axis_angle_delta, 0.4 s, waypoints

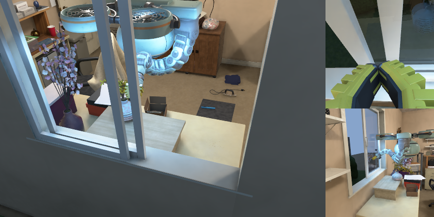R 114 -458 531, 11 -83 -54, -99 -14 0, 0. Camera 613 -1366 1216, -29 75 -59, 94 34 -3

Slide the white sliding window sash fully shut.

position: 0.0 0.0 10.1; gripper: 0.0
